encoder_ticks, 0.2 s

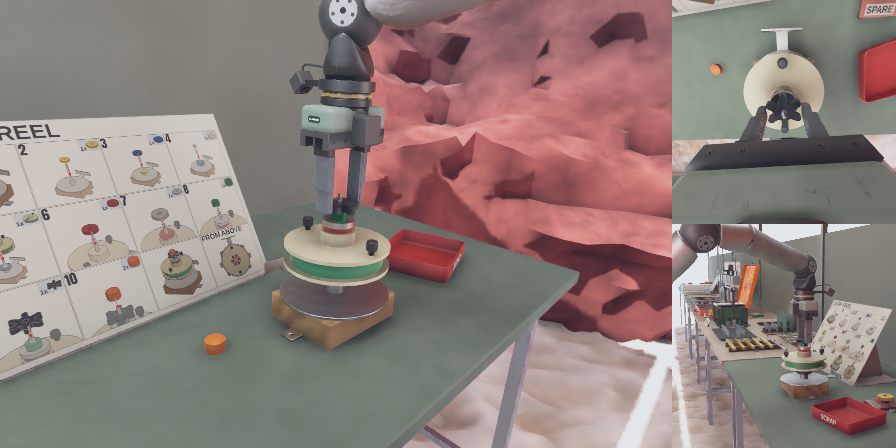R joints 32 45 55 83 -37 71 -156, 620 14 176, 0 0 -100, 6 -100 0, 50. Torso joints 479. Camera 243 425 333, 64 -69 -32, -72 -69 6
2412,2555,2672,2993,1621,2861,271,50,479

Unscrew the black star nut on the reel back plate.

2414,2558,2677,2993,1618,2863,247,40,479
